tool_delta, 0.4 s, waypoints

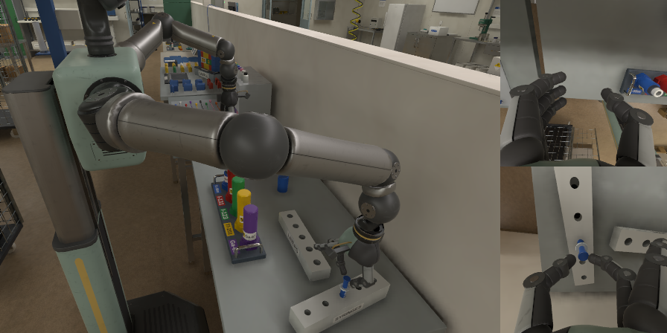R 252 591 512, -5 99 10, -45 -11 89, 18, tips 0 -21 144, 23 99 132, 0 14 144, -23 98 133. L -82 503 1289, 1 100 0, 26 0 -97, 55, tips 0 37 145, 23 -35 146, 0 -35 147, -23 -35 146. Base. Camera 721, 1 49 87, 100 -2 0

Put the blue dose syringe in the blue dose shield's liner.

R500498517500500501494t500500502i500504497m500503502r500505495 L500501500501500501499t500500500i500499500m500500500r500500500 B500499500
